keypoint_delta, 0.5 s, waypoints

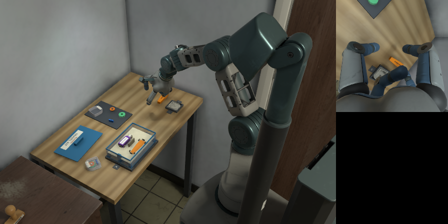R -51 962 1251, -27 88 38, 51 -20 84, 92, tips 0 -56 158, 49 0 157, 0 56 158, 24 0 99. Base. Camera 1827, 0 65 76, 100 0 0

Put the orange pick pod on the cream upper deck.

R539530593490488441482533461t500500500i499500499m500500500r500500500 B500500500
